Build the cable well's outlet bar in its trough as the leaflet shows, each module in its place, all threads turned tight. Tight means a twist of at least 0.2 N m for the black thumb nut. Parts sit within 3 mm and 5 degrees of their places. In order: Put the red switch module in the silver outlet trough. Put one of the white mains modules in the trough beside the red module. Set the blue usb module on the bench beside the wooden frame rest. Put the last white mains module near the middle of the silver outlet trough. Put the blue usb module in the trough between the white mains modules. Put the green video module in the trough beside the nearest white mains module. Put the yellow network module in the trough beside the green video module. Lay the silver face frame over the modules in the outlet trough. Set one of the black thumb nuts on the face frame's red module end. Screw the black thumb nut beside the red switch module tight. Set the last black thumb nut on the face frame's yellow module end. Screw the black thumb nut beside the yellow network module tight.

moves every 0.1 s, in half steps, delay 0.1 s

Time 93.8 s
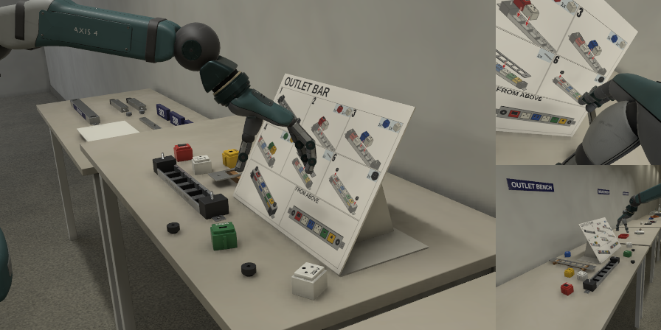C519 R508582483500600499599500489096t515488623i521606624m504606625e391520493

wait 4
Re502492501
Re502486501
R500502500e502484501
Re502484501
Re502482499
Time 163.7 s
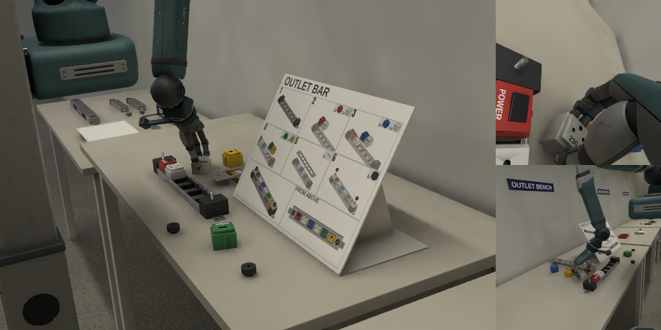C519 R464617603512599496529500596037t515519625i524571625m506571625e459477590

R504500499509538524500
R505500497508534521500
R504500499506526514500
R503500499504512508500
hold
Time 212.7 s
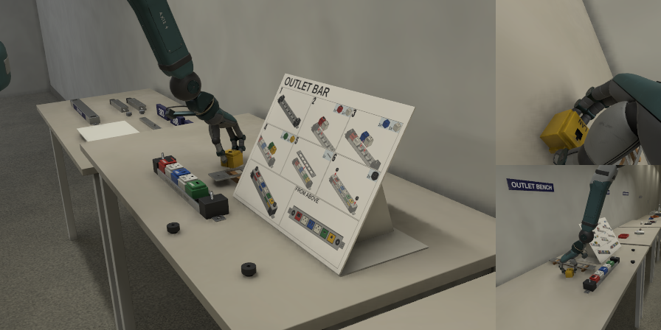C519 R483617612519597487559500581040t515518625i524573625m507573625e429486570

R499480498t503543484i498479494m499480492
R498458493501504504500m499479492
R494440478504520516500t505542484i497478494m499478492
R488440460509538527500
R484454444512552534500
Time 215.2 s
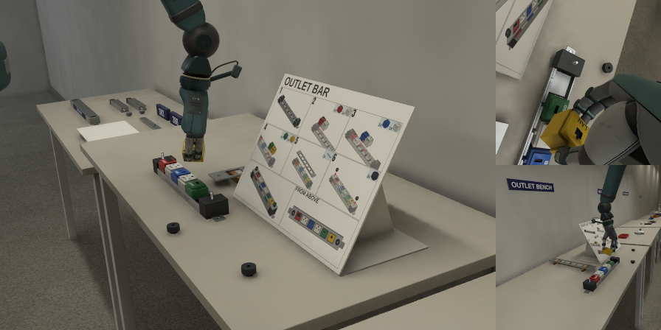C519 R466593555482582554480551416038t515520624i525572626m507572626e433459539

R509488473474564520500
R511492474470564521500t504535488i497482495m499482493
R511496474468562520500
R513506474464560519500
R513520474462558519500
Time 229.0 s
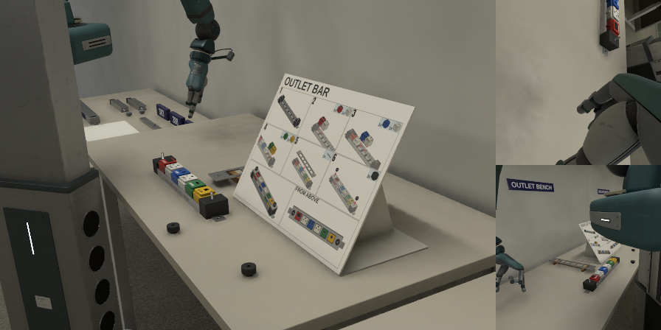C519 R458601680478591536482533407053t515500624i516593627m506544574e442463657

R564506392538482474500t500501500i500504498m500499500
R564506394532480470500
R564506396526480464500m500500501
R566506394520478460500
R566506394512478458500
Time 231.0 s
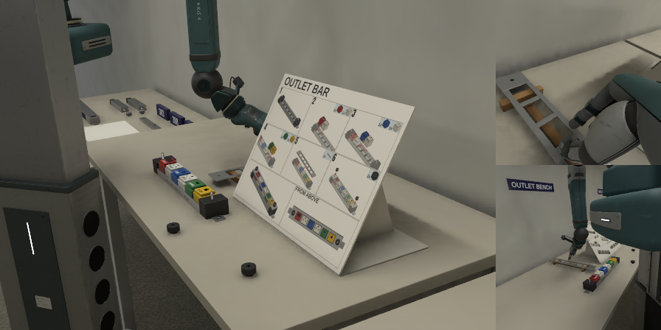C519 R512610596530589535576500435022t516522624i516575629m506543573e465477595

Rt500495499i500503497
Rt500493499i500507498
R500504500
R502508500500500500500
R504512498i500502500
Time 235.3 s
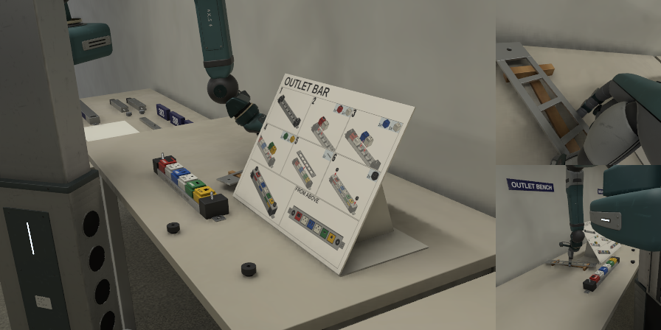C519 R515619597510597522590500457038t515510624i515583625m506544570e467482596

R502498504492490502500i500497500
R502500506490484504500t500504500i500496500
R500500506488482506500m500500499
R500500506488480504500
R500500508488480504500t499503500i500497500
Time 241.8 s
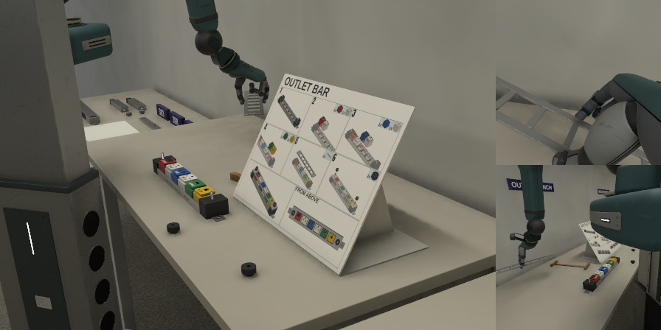C519 R499594677498594535600500505031t515514624i514577625m506545563e451461642

R494494534500494500500
hold
hold
R498500502500500500500
hold
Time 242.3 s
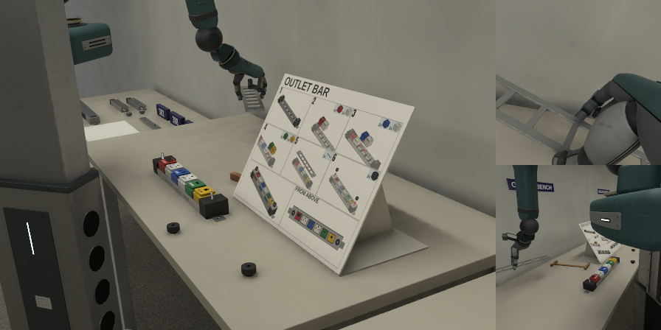C519 R498593680497594535600500507031t515514624i514577625m506545563e450461644

hold
B498500501
B493500504
B486500509
B478500514
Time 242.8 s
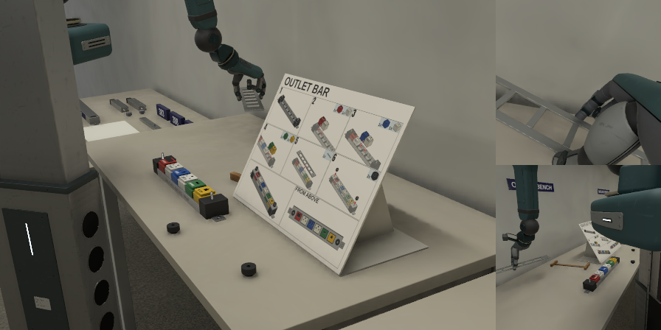C519 R496593679497594535600500508031t515514624i514577625m506545563e448461642

Rt501526495i504475494 B470499519
B462499523
B455499526
B450499528
Rt502527494i503473493 B444498534
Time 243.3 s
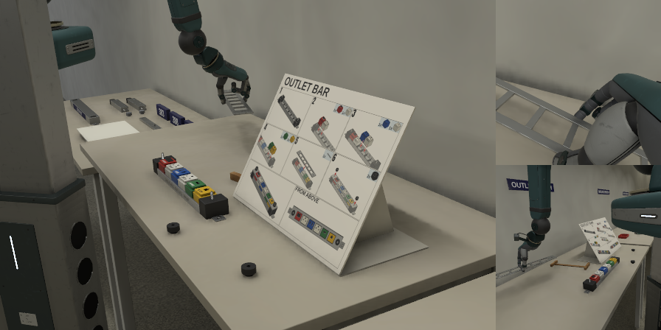C519 R482593669494594535599500517031t514514624i515577625m506545563e437461628

B439498537
R498498500t502528494 B435498539
Ri503472493 B431497541
B428497544
B426497543
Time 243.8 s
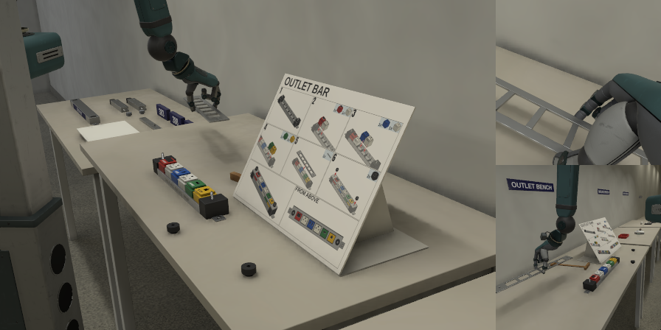C519 R460593651489594533595500531031t514514624i514577625m506545563e421461604

B425497543
B424497545
Rt502527494i504473493 B426497544
R499500502500500500500 B426497544
B429497543
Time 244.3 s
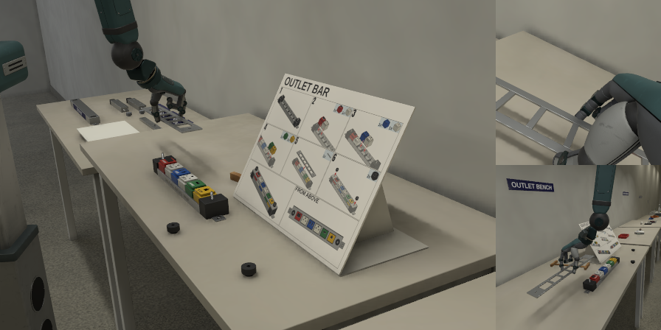C519 R437593623483594531588500547031t514514624i514577625m506545563e408461574

B432497540
B436497537
B441498534
B446498531
R502500501 B451498529
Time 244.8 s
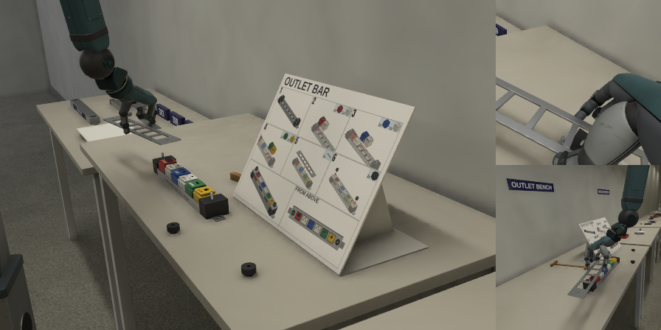C519 R423593600479594529581500558031t514514624i514577625m506545563e401461547

B457498525
B465499520
B473499515
R501500503 B480499511
B487499507
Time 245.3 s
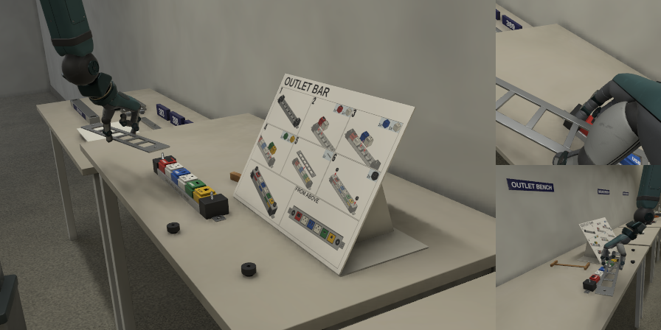C519 R418593589478594527578500563031t514514624i514577625m506545563e399461532

B495499501
B500499491
B501499475
R502500501 B500499457
R505498496 B500499442
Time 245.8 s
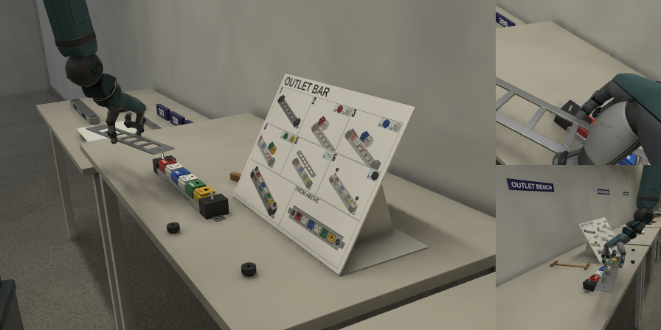C519 R427593585480594529581500558031t514514624i514577625m506545563e404461529

B500499434
B500499433
B499499437
B499499447
B499499461
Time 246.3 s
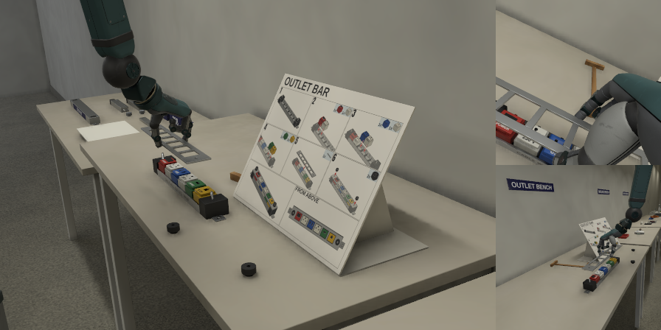C519 R458593567487594533593500537031t514514624i514577625m506545563e421461519

R498500499 B500499480
R498500501
R498500501
hold
hold
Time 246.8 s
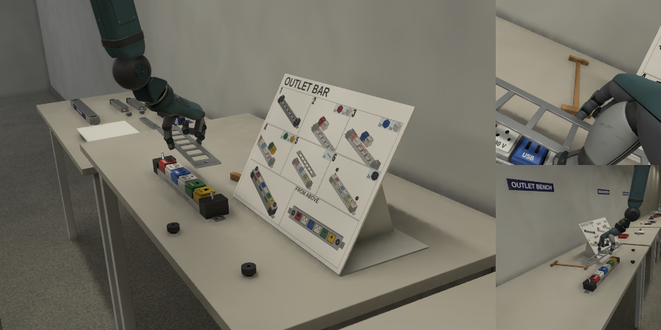C519 R460593565488594533594500535031t514514624i514577625m506545563e424461517

hold
R496510507500498500500 B500500500
R492524514500496500500
R491540518500494500500
R491548518
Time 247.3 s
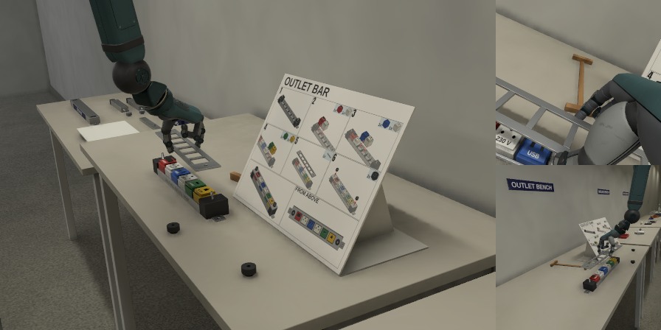C519 R459599568487594532593500538031t514514624i514577625m506545563e424465520

R494544513500496500500
R496534505
R498518499
hold
hold
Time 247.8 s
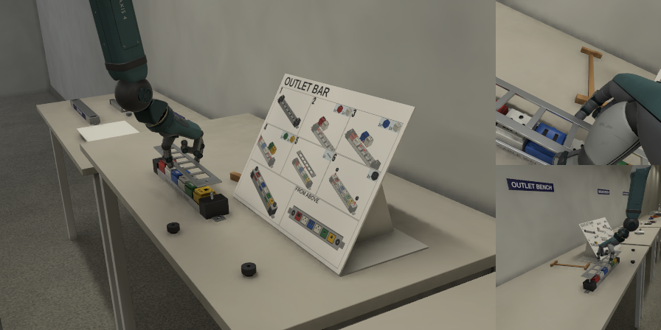C519 R458605569487594532592500539031t514514624i514577625m506545563e425472523

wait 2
R499498502498496499500t503527494
R499498502494494498500
R499498502495492496500
R500498500495494496500
R498498499496496499500
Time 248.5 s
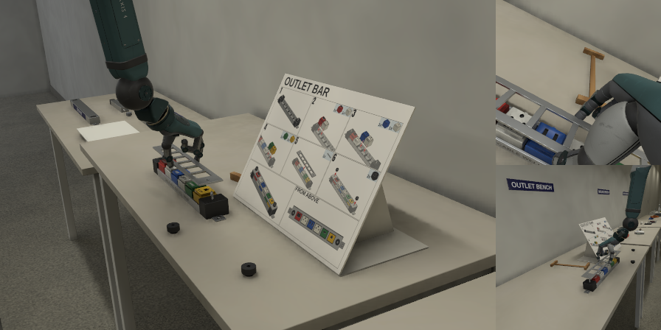C519 R458605570487595529591500542031t515514624i514577625m506545563e425471523

hold
hold
R500500500
hold
R500500500498498499500
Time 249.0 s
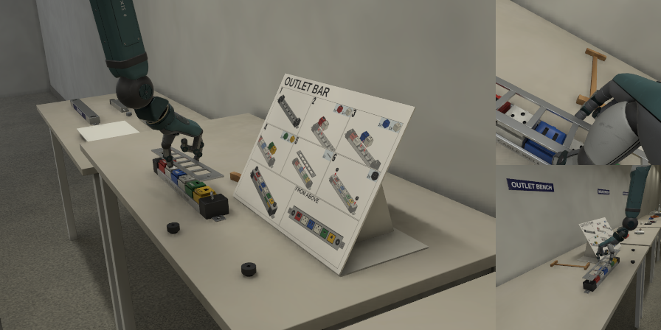C519 R458605569487595527590500543031t515514624i514577625m506545563e425471523

R500498500499496498500
hold
R500500500
R500504500
R500506500
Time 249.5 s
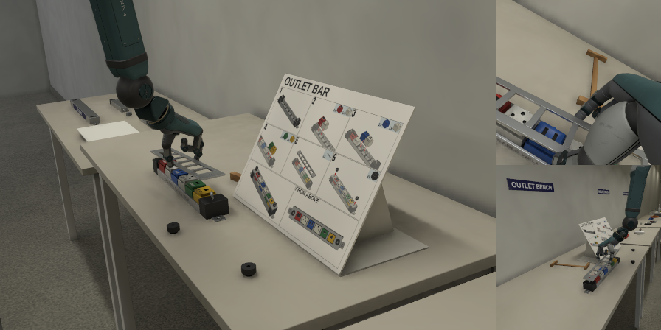C519 R458605570487596526589499545031t515514624i514577625m506545563e425471523

R500506500
R500506500
R500508500
R500508500
R500508500
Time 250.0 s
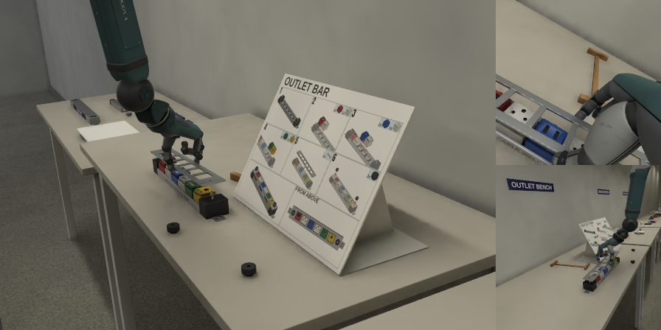C519 R458607570487596526589499545031t515514624i514577625m506545563e425473523

R500508500
R501508498
R500508500
R500508500
R500508500
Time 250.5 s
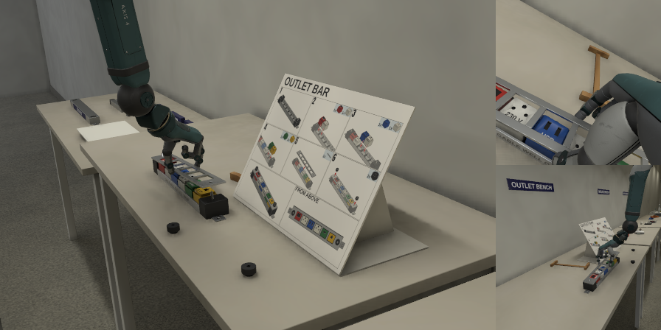C519 R458610570487596526589499545031t515514624i514577625m506545563e426475524

hold
hold
hold
hold
R499500498499500502500
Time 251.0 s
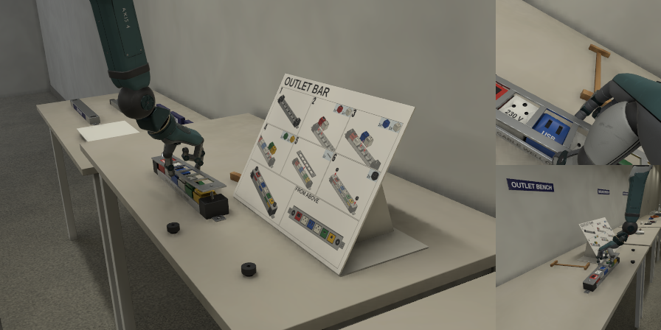C519 R458611570487596526589499545031t515514624i514577625m506545563e426476524

hold
R499502498
R500504500500500500500
R500504500
R500504500
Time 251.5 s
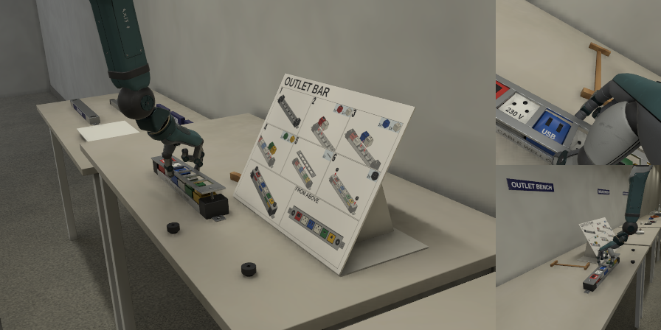C519 R458611569487596526589500545031t515514624i514577625m506545563e426477524

R500504500
R500506500
R500506500
R500506500
R500508500
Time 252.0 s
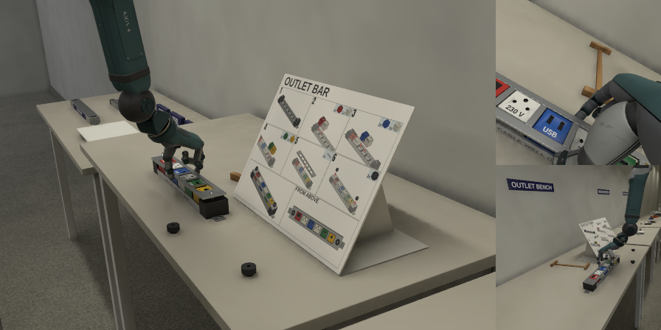C519 R458613569487596526589500545031t515515624i514577625m506545563e427478524

R501508498
hold
Rt501527494
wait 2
R500502500t500514498i502486498
R500504500t501500500i500499500
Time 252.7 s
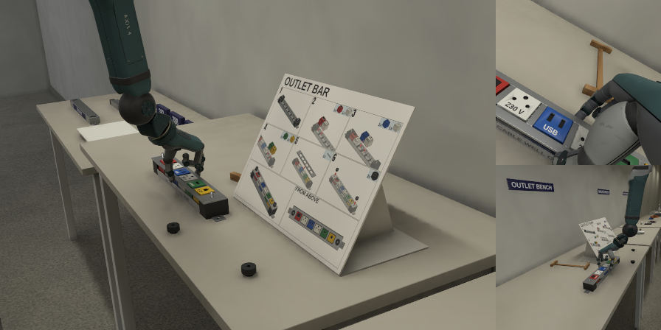C519 R458614569487596526590500545032t515514624i515577625m506545563e427479525

Rt500498500i500502500
R500500500t500496500i500504500
Rt500491500i500510500m500499503
R500494500i500510500m500499507
R500478500t500496500i500506500m500499509
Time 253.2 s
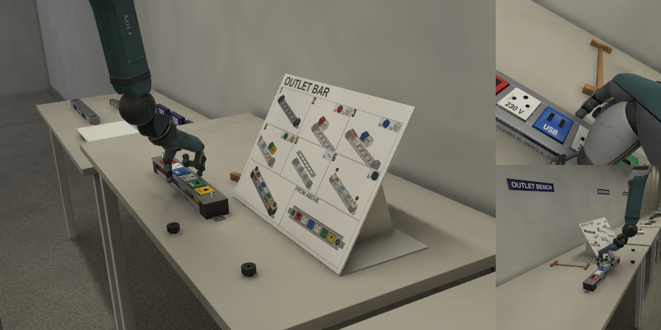C519 R458614569487596526589500545044t515506624i515587625m506544566e427479525

R500462500i501501500
R500454500t500501500m500500505
R498456499t500501500i500499500
R499472502
hold
